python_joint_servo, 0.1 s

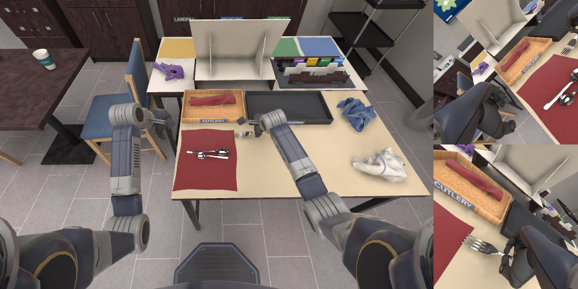R joints 20 33 -41 65 7 -57 25, 620 -178 35, 0 0 -100, 100 -7 0, 0, tips 17 37 107, 19 54 108, 7 45 63, -10 42 57, -22 41 51. L joints 6 23 -3 92 10 -78 -14, 553 199 128, 0 0 -100, -98 20 0, 37, tips 15 -21 125, 21 -73 125, 4 -73 125, -13 -73 122, -27 -76 109. Torso joints 708. Base. Head 0 56. Camera 105 0 707, 56 0 -83, 0 -100 0
right.servo_j([0.357, 0.579, -0.720, 1.134, 0.117, -0.989, 0.429])
right.gripper.move(0.000)
right.move_thumb(0.017, 0.037, 0.107)
right.move_index(0.019, 0.054, 0.108)
right.move_middle(0.007, 0.045, 0.063)
right.move_ring(-0.010, 0.042, 0.057)
right.move_little(-0.022, 0.041, 0.051)
left.servo_j([0.113, 0.399, -0.050, 1.599, 0.183, -1.369, -0.238])
left.gripper.move(0.037)
left.move_thumb(0.015, -0.021, 0.125)
left.move_index(0.021, -0.073, 0.125)
left.move_middle(0.004, -0.073, 0.125)
left.move_ring(-0.013, -0.073, 0.122)
left.move_little(-0.027, -0.076, 0.109)
torso.move(0.708)
base.move(0.000, 0.000, 0.000)
head.move(0.000, 0.979)

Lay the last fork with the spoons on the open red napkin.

right.servo_j([0.345, 0.567, -0.725, 1.195, 0.106, -1.038, 0.440])
right.move_thumb(0.018, 0.042, 0.105)
right.move_index(0.020, 0.050, 0.106)
right.move_ring(-0.010, 0.043, 0.057)
right.move_little(-0.021, 0.041, 0.052)
left.move_index(0.021, -0.072, 0.125)
left.move_ring(-0.013, -0.074, 0.122)
